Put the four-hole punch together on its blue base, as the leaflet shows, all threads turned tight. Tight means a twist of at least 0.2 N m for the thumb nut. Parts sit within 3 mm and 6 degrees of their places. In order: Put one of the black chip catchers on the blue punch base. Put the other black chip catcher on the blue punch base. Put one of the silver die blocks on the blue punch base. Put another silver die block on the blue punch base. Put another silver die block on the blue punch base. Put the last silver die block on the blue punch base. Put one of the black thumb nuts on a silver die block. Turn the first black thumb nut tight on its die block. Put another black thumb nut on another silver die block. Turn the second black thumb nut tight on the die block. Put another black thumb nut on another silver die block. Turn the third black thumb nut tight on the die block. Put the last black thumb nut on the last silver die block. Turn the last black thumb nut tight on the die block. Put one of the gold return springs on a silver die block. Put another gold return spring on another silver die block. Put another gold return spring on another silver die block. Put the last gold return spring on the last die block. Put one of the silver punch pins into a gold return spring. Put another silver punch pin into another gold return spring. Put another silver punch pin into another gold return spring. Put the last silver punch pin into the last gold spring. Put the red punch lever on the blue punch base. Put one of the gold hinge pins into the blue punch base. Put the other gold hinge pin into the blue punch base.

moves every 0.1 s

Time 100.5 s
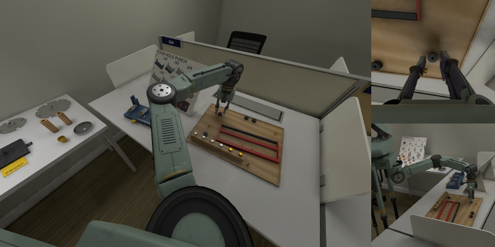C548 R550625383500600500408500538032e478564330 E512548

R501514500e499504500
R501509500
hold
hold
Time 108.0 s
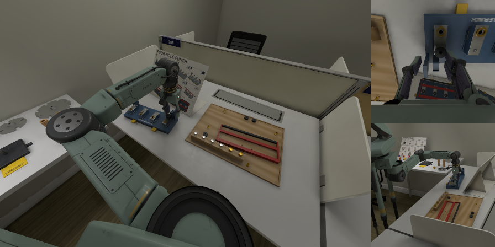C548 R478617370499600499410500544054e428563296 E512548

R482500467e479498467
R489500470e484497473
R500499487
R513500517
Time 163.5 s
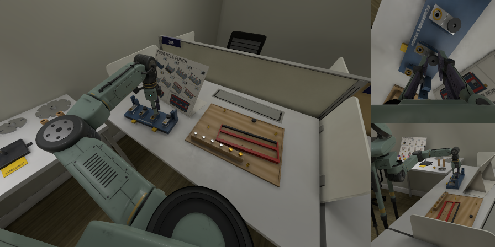C548 R456615376499600500493499600022e424565292 E512548

R500505500
R500504500
R500503500
hold
hold
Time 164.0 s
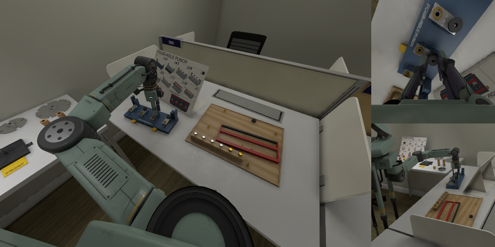C548 R456616377499600500493500600022e424566292 E512548

R500502500499513500500
R500502500499525500500e501500502
R500502500499532500500
R500502500499532501516
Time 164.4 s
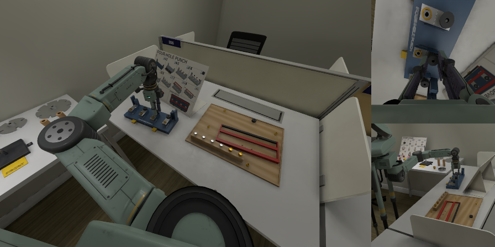C548 R456616377499600500521500598022e424566292 E512548

R500502500499521501500
R500501500499509500500
hold
hold
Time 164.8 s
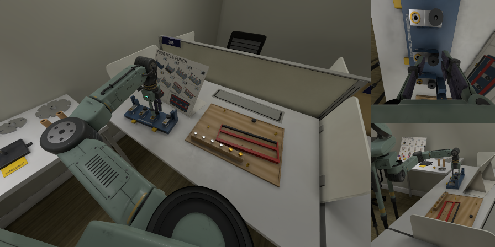C548 R456617376499600500539501592038e424567293 E512548

hold
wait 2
R497500496
R496500493500500499500
R507500489e495498491
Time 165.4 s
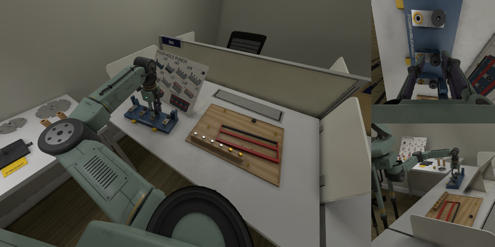C548 R455617375499600500539501592038e423567291 E512548

R518500489
R517500494
R504500502
R482500512
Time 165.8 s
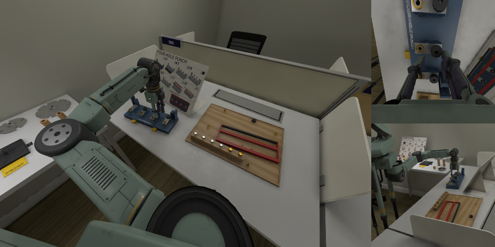C548 R459617373500600500539500592038e423567291 E512548

R466501516
R470500509
R487500499e497499495
R517500488e496495492
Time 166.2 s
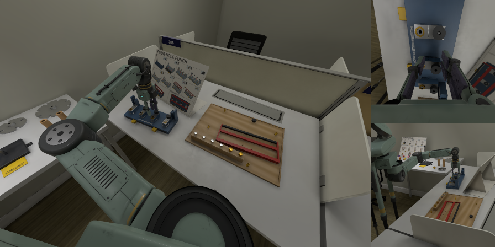C548 R450617377500600500539500592039e424568291 E512548

R537500482
R532500487
R512500499
R483500511
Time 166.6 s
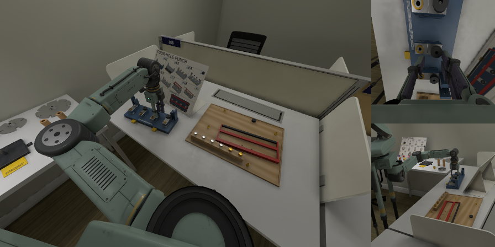C548 R459617373499600500539500592038e423567291 E512548

R467500516
R470500509
R488500499e497497494
R517500488e496495492
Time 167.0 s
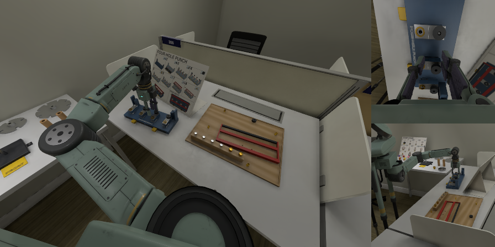C548 R449617377500600499539500592038e423567291 E512548

R538500483
R532500487
R511499500
R483499511
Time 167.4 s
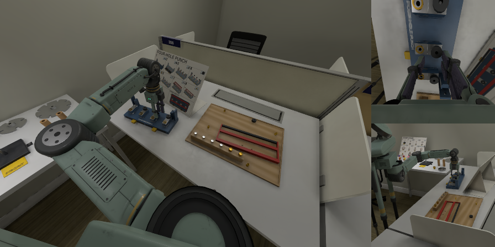C548 R459617373499600500539500592038e423567291 E512548

R467500515
R470501508
R488500499e497497494
R517500489e497496494
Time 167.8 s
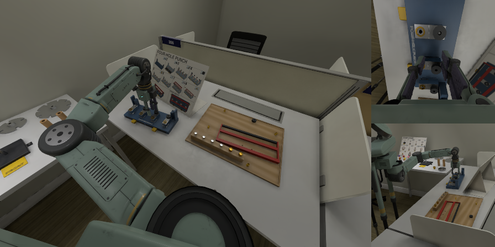C548 R449617377500600500539500592039e423567291 E512548

R537500483e498497496
R532500488
R511499499
R484499510
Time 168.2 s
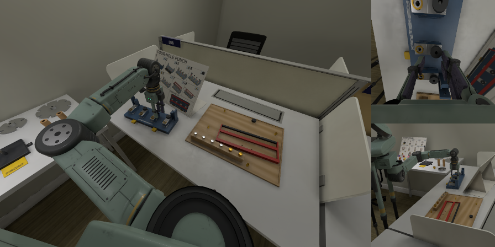C548 R459617373499600500539500592038e423567291 E512548

R467500515
R470500509
R488500499
R517500489e497497494
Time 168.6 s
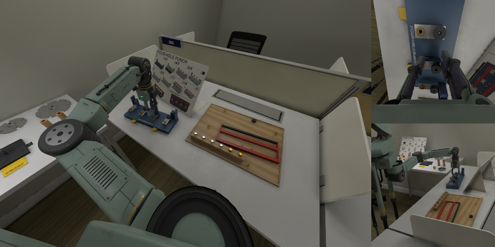C548 R449617377500600500539500592039e423568291 E512548

R537500483e498497496
R533500487e501497501
R511499500
R484500511
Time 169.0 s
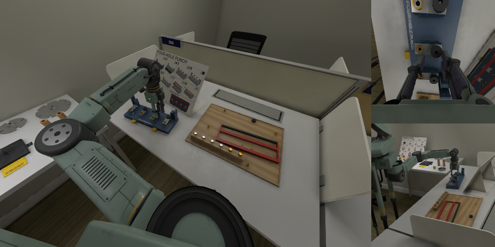C548 R459617373499600500539500592038e423567291 E512548

R466500515
R469501509
R488500499
R517500488e496496492
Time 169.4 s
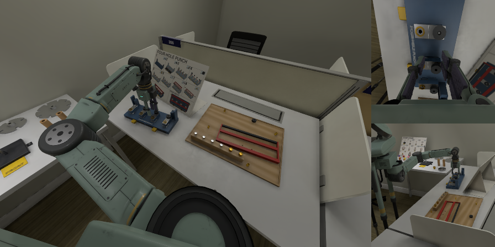C548 R449617377500600499539500592039e423568291 E512548

R537500483
R533500487
R511499500
R484500511
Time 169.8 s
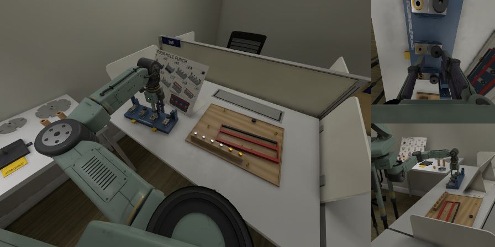C548 R459617373499600500539500592038e423567291 E512548

R467500515
R470500509e499499498
R487500499
R517500488
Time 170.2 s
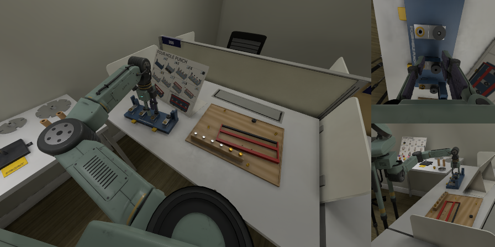C548 R449617377500600500539500592038e423567291 E512548

R538500483
R533500487
R514500498e503497504
R502500503
